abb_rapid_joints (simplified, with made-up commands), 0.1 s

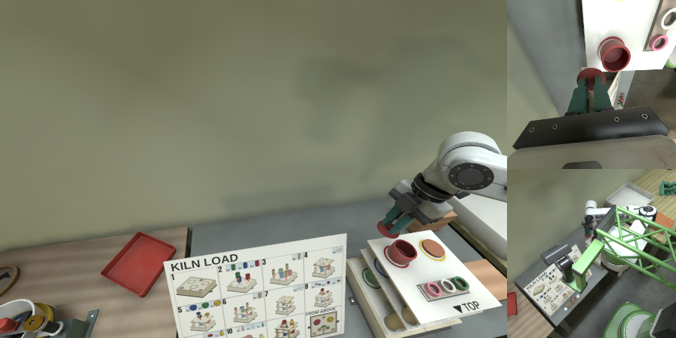R joints 96 86 -101 125 89 -78 -60, 662 -256 1054, 0 17 -99, -100 1 0, 15. Torso joints 559. Base. Camera 522 168 1488, 71 -23 -67, -31 -95 0
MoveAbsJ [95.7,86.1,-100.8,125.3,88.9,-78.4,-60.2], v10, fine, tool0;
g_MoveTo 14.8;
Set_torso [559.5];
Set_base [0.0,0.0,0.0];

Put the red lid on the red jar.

MoveAbsJ [101.7,86.9,-100.9,128.4,89.7,-79.0,-63.1], v300, fine, tool0;
g_MoveTo 8.9;
